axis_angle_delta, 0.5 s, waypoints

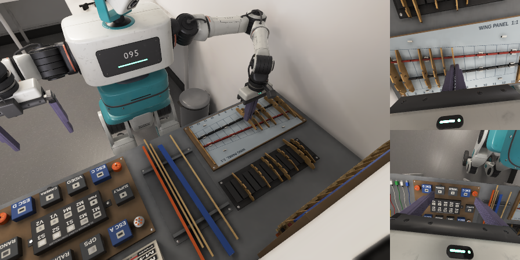R 269 -316 1052, 0 0 -100, 0 100 0, 128. L 347 387 856, 0 0 -100, 4 -100 0, 3. Base. Camera 799 -117 1535, -56 30 -77, 47 88 1

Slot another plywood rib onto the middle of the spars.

right position: 0.0 0.0 0.0; rotation: -0.84 -0.51 0.18 0.1
left position: 0.0 0.1 -1.1; rotation: 0.39 -0.88 -0.25 0.2; gripper: 0.0
base: 0.0 0.0 0.0
